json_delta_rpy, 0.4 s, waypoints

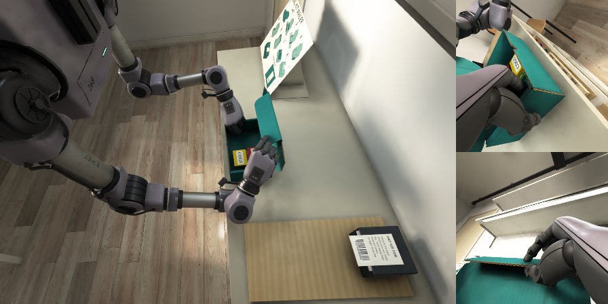R 491 -85 989, 51 85 -14, 21 4 98, 0, tips 13 40 123, 21 55 125, 5 45 62, -12 43 55, -28 40 51. L 408 108 831, 35 10 -93, -4 99 9, 4, tips 14 -38 124, 21 -57 124, 5 -57 125, -12 -43 55, -28 -40 50. Base. Camera 389 -488 1559, -3 55 -83, 100 -6 -8

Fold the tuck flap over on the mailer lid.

{"right": {"position": {"x": -8.7, "y": -3.2, "z": 39.7}, "rotation": {"roll": 1.9, "pitch": 5.8, "yaw": 9.8}, "thumb": {"thumb_x": -0.2, "thumb_y": -0.1, "thumb_z": 0.0}, "index": {"index_x": -0.1, "index_y": 0.1, "index_z": -0.4}, "middle": {"middle_x": 0.0, "middle_y": -0.3, "middle_z": 0.5}, "ring": {"ring_x": 0.2, "ring_y": -0.8, "ring_z": 0.6}, "little": {"little_x": 0.2, "little_y": 0.1, "little_z": -0.1}}, "left": {"position": {"x": -0.6, "y": -0.4, "z": -1.0}, "rotation": {"roll": 0.0, "pitch": 0.1, "yaw": 0.0}, "grip": 0.06, "thumb": {"thumb_x": -0.1, "thumb_y": 1.0, "thumb_z": 0.0}, "index": {"index_x": 0.0, "index_y": -1.1, "index_z": 0.0}, "middle": {"middle_x": 0.0, "middle_y": -1.1, "middle_z": -0.1}, "ring": {"ring_x": 0.1, "ring_y": 0.0, "ring_z": 0.1}, "little": {"little_x": 0.0, "little_y": 0.0, "little_z": -0.1}}, "base": {"forward": 0.0, "left": -0.1, "turn_left": 0.0}}
